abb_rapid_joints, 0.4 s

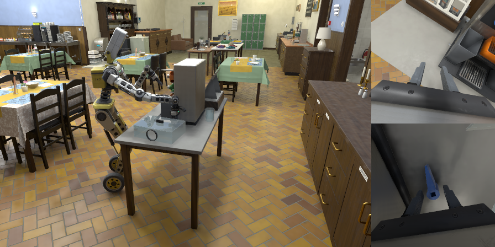R joints 58 24 -38 34 45 -84 20, 577 -353 31, 0 0 -100, -36 -93 0, 50. L joints 25 12 -7 127 10 -109 13, 482 219 236, 64 0 -77, -1 -100 0, 39. Torso joints 406. Base. Camera 425 -2385 856, 11 92 -38, 99 -12 0
T_ROB_R: MoveAbsJ [57.6,24.2,-38.4,34.1,44.6,-83.6,19.9], vmax, fine, tool0;
T_ROB_R: g_MoveTo 50.1;
T_ROB_L: MoveAbsJ [24.6,11.8,-6.9,126.6,10.4,-109.4,13.1], vmax, fine, tool0;
T_ROB_L: g_MoveTo 39.4;
Set_torso [406.4];
Set_base [0.0,0.0,0.0];

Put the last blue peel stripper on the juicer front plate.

T_ROB_R: MoveAbsJ [57.6,24.2,-38.4,34.2,44.6,-83.5,19.9], vmax, fine, tool0;
T_ROB_R: g_MoveTo 12.7;
